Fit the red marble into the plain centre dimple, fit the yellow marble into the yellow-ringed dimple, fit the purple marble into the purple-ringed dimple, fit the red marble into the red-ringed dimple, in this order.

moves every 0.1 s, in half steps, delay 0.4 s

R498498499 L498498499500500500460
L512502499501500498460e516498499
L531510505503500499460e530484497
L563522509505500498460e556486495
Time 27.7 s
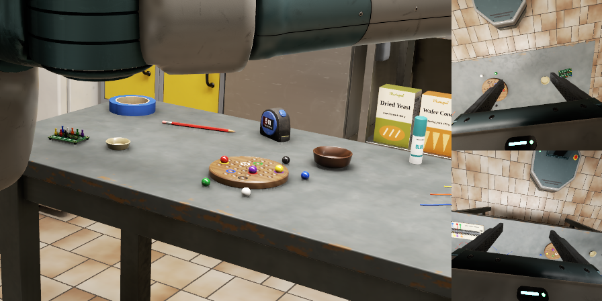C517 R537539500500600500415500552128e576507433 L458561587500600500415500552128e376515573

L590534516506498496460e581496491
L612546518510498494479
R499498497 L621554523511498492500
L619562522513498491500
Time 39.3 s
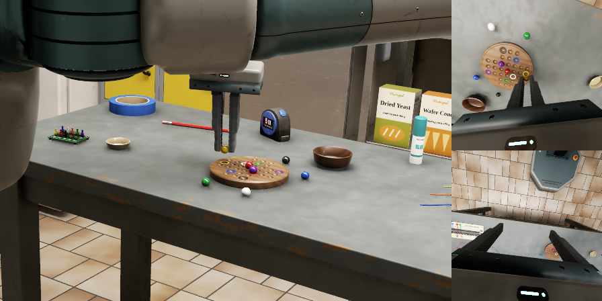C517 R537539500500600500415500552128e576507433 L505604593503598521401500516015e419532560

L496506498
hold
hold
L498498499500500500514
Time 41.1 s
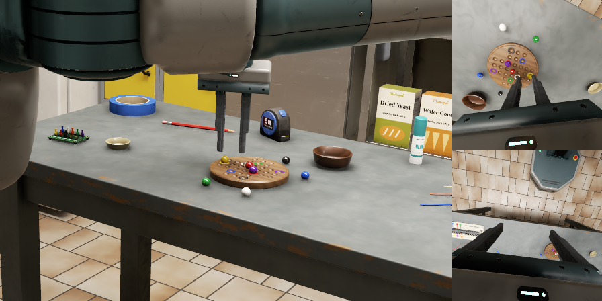C517 R537539500500600500415500552128e576507433 L509602589501598521400500504029e425531557

hold
hold
hold
L498498499
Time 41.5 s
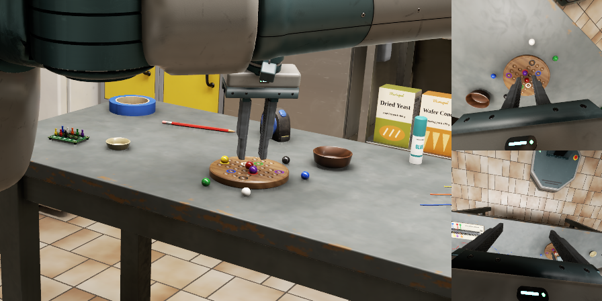C517 R537539499500600500415500552128e576507433 L518603580495598520402500480029e437531549

L498504499
L498514499
L497522501
L497526501
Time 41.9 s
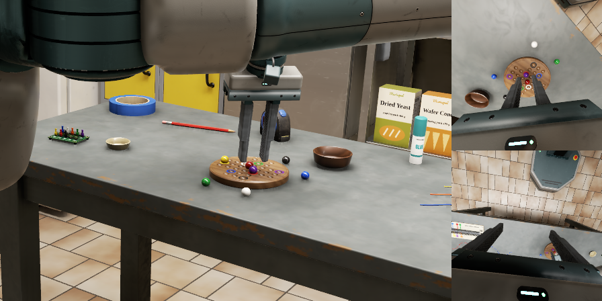C517 R537539500500600500415500552128e576507433 L518604579496598521402500478029e437531548

L498520499500500500500
L499514497
hold
L496502498
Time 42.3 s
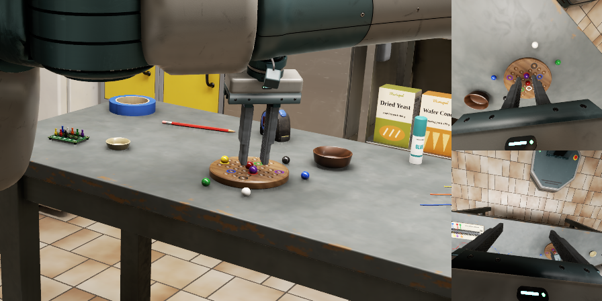C517 R537539499500600500415500552128e576507433 L518606579496598521402500478029e437532548

hold
L496498500500500500483
hold
hold
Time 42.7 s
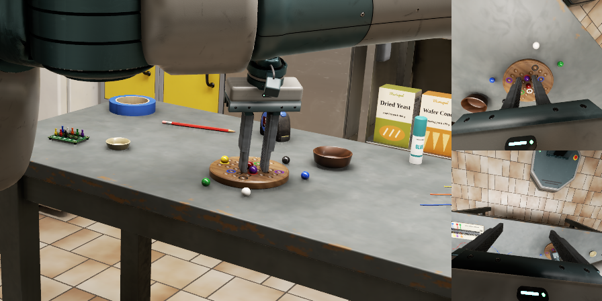C517 R537539499500600500415500552128e576507433 L518609579495598520402500478029e438534547

hold
L496494498
L496484498
L498472499500502500500
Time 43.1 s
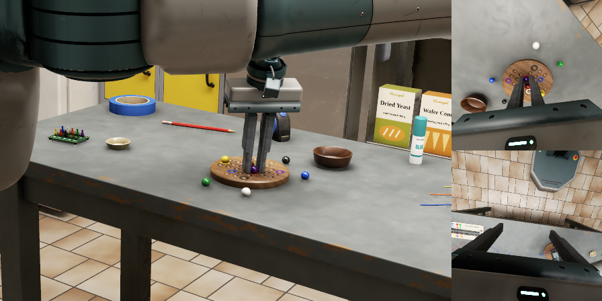C517 R537539499500600500415500552128e576507433 L518609579495598520402500478015e438534547

L503464499500512500500
L511464501500524500500
L519470503500536500500
L524478505500542500500
L530486506500546500500
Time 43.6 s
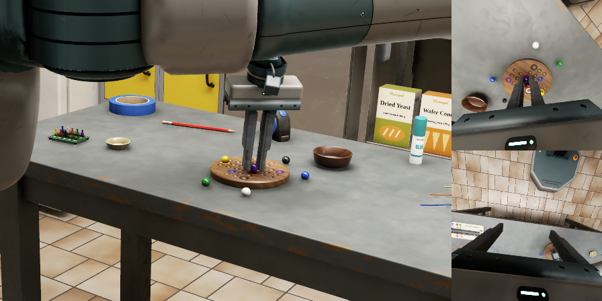C517 R537539500500600500415500552128e576507433 L518607579495598521402500478015e438533547

L534492508500548500500
L538498508501548498500
L538502508501546498500
L533506505501544498500
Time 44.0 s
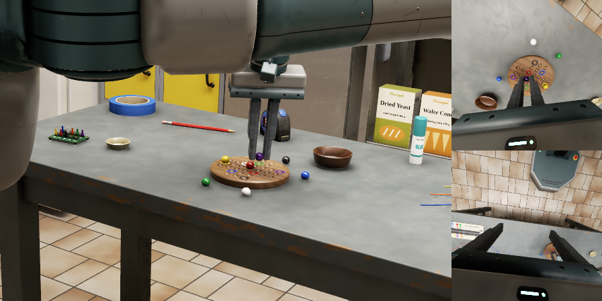C517 R537539499500600500415500552128e576507433 L522602580499598521400500499015e439530547

L524506505501538498500
L513504502501526498500
L504502502501514498500
hold
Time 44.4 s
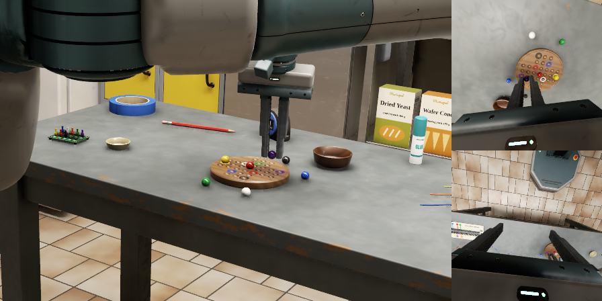C517 R537539499500600500415500552128e576507433 L528602581504598520403500522015e442529544

L496498498
hold
hold
hold
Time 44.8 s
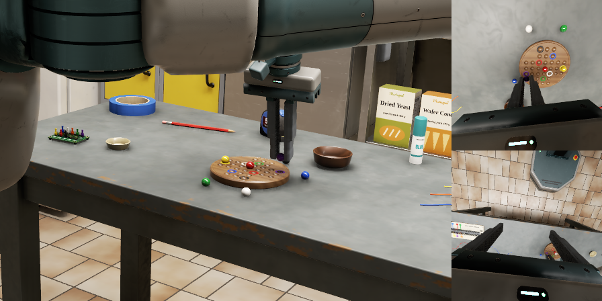C517 R537539500500600500415500552128e576507433 L531604582508598519408500539015e444530542

L497500501500516500500
L501504503500528500500
L501510503500528500500
L500516500
L496520498
L496520498
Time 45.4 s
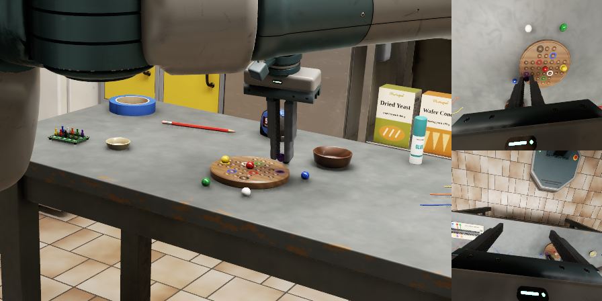C517 R537539499500600500415500552128e576507433 L531604582509598519410500543015e444530542

L496516498
L496510498
hold
hold
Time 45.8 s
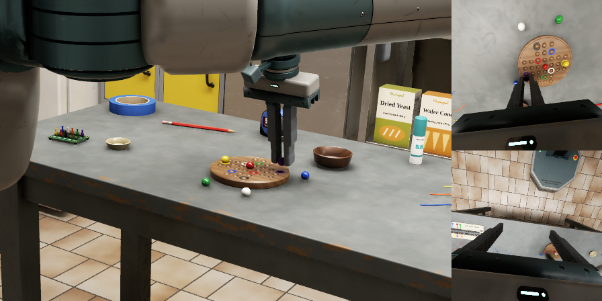C517 R537539500500600500415500552128e576507433 L532606583511598518415500552015e444531542

hold
hold
L495500497500500500514
hold
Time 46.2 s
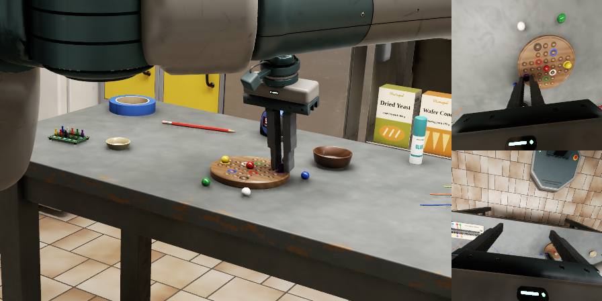C517 R537539499500600500415500552128e576507433 L532609583511598518415500552015e445532541

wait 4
L496494498
L496482498
L494470499
L482460500
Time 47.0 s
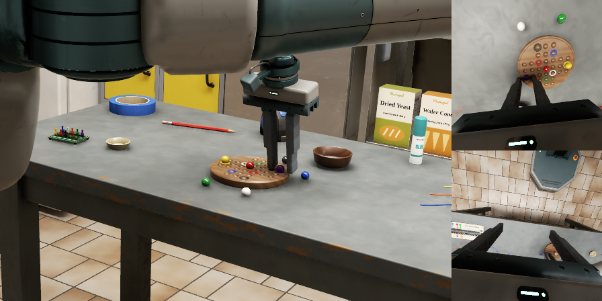C517 R537539500500600500415500552128e576507433 L532609583511598518415500552029e444532541

L467460504
L445470508e441502551
L429484511e429510556
L429500511
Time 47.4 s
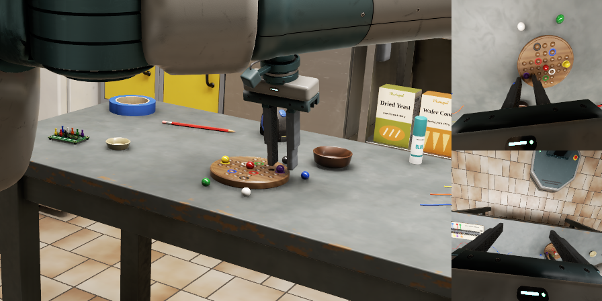C517 R537539499500600500415500552128e576507433 L532607583511598518415500552029e444531542

L440510508
L462510503
hold
hold
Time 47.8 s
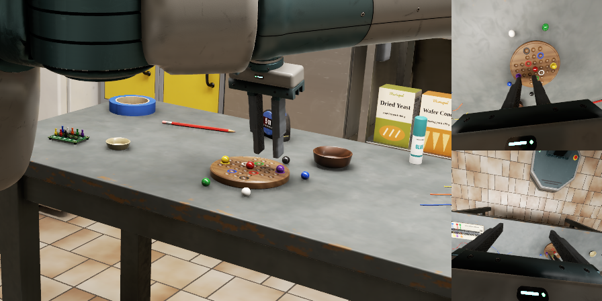C517 R537539500500600500415500552128e576507433 L524602584511598519415500552029e435530550

hold
hold
hold
L496508498
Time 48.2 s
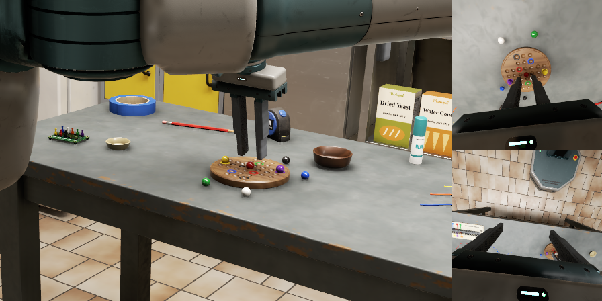C517 R537539499500600500415500552128e576507433 L518604585511598518415500552029e427532555

L497518501
L497526501
L497524501
L496518498
L496510498
hold
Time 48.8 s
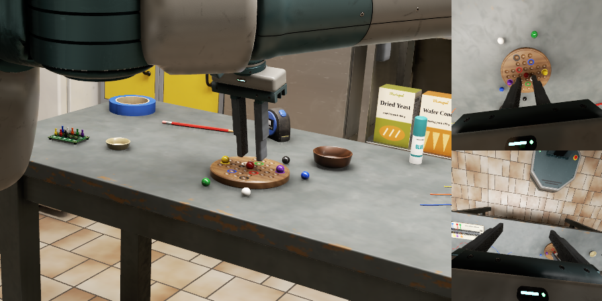C517 R537539499500600500415500552128e576507433 L518606586511598518415500552029e427533555

hold
L496498498500500500483
hold
hold
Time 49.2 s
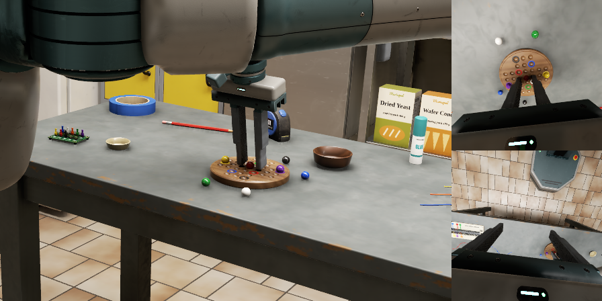C517 R537539500500600500415500552128e576507433 L518609586511598518415500552029e427535555

hold
L496496498
L496484500
L496472498
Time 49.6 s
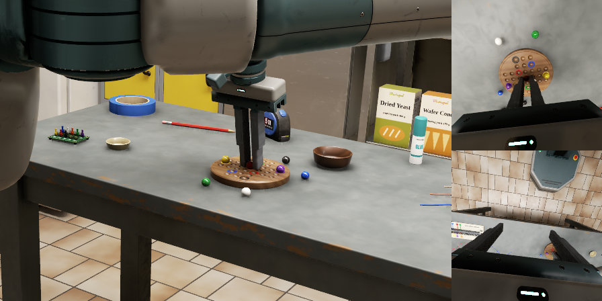C517 R537539499500600500415500552128e576507433 L518609586511598518415500552015e427535555

L500460491
L502462479
L505476467
L506492461
L505500469
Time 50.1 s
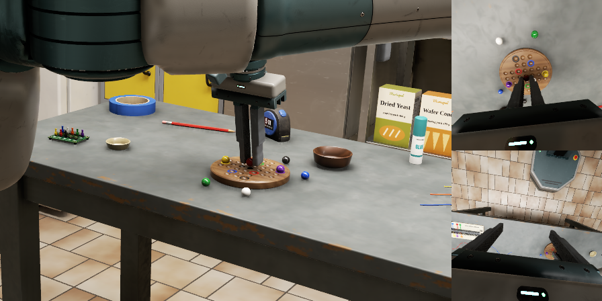C517 R537539500500600500415500552128e576507433 L518606585511598518415500552015e427533555

L502502483
hold
hold
hold
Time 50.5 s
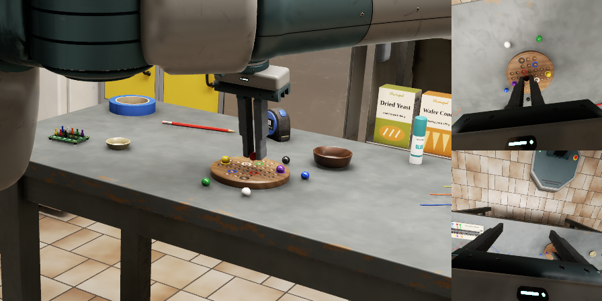C517 R537539499500600500415500552128e576507433 L519603581511598518415500552015e427532555

L496508498
L496520498
L496526498
L498524499
L498518499
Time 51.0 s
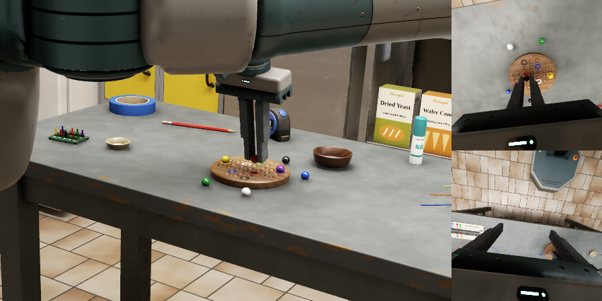C517 R537539500500600500415500552128e576507433 L519604579511598518415500552015e427532555

L498512499
hold
hold
hold
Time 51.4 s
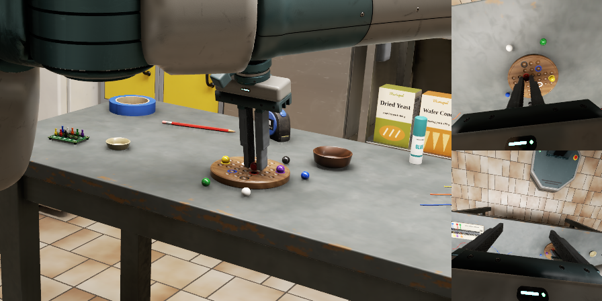C517 R537539500500600500415500552128e576507433 L519608579511598518415500552015e428534554

L496500498500500500514
hold
hold
hold
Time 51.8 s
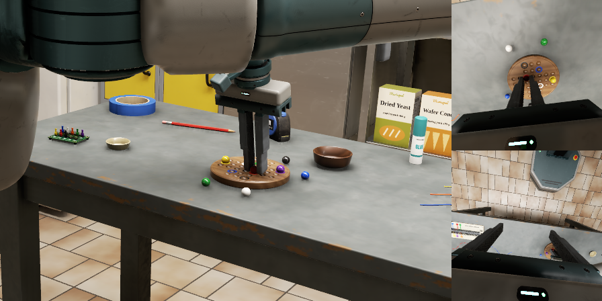C517 R537539499500600500415500552128e576507433 L519609579511598518415500552015e428535554

L497488501
L497474501
L496456498
L492442494
L485434490500500500540
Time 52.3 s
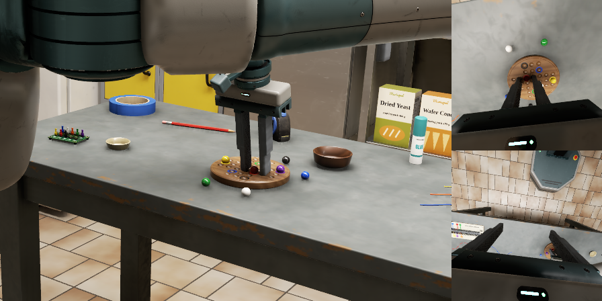C517 R537539499500600500415500552128e576507433 L519609579511598518415500552029e428535554

L480428486500500500540
L476428481500500500540
L472426479500500500540
L472432479500500500540
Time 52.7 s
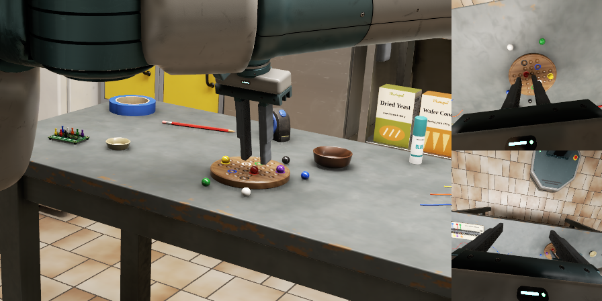C517 R537539499500600500415500552128e576507433 L519603579511598518414500552029e427532555

L472440479497500501531
L477458484
L485476490
L493490496500500500500
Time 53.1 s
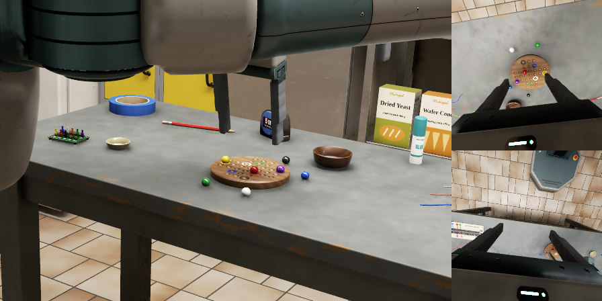C517 R537539499500600500415500552128e576507433 L515589576511598519415500552109e422524559

hold
hold
hold
hold
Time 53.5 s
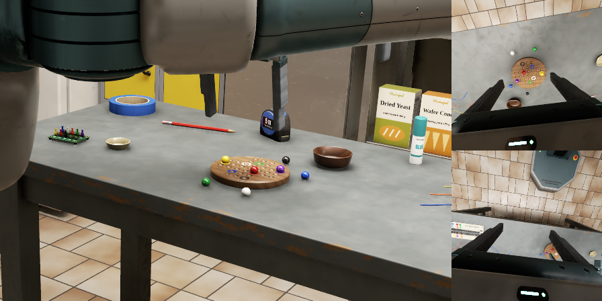C517 R537539499500600500415500552128e576507433 L512584574511598518415500552128e420522561

hold
hold
hold
hold
